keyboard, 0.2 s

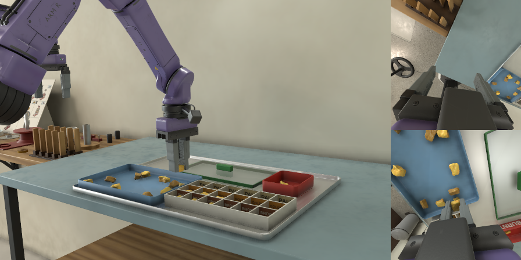R -49 259 987, 0 100 1, 75 0 66, 21. L -453 97 1299, 0 100 0, 95 0 -33, 94. Base. Camera 327, -1 17 99, 100 3 0

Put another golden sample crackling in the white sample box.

R> d33 s37 q3 x2
